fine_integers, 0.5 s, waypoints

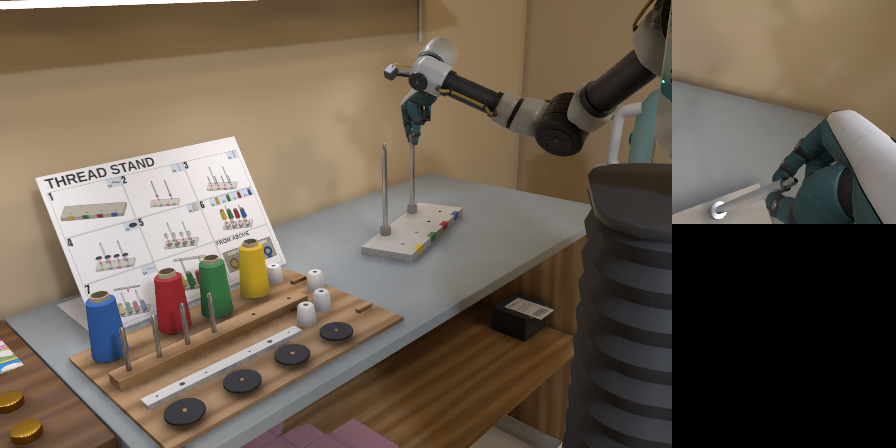R 508 -575 213, 1 1 -100, 54 -84 0, 0, tips 14 35 124, 16 56 125, 7 44 64, -10 41 57, -22 41 52. Base. Camera 232 861 523, 30 -89 -34, -95 -30 -5
50827,-57528,21269,-30120,-8796,-176,44,1364,3474,12378,1599,5608,12543,663,4428,6394,-966,4093,5699,-2160,4141,5174,0,0,0

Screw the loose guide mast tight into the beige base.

50879,-57271,21367,-31089,4680,-34,0,1549,3870,12280,1699,5209,12444,666,4531,6215,-1023,4235,5571,-2133,4149,5138,-10,4,3
